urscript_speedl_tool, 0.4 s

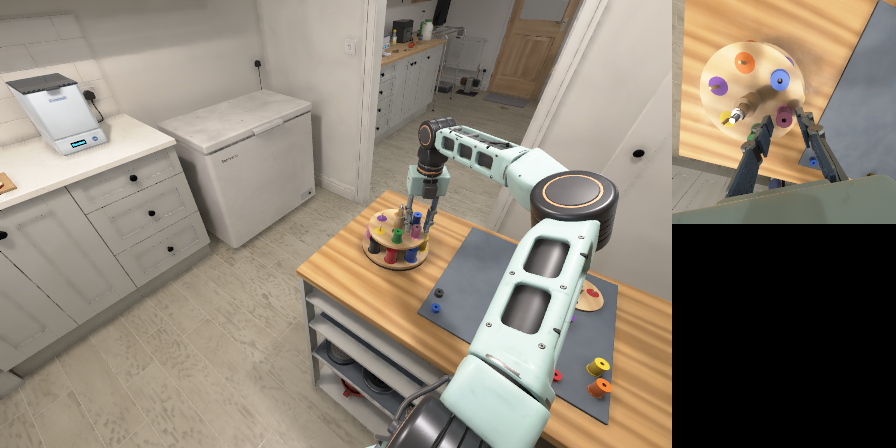R 240 568 656, 1 100 -1, 100 -1 -6, 41. Base. Camera 1581, 0 65 76, 100 0 0

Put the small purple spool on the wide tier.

speedl(in_tool([-0.058, 0.092, -0.061, 0.02, 0.02, 0.00]), a=5)
rq_move(179)
set_base([0.000, 0.000, 0.000])
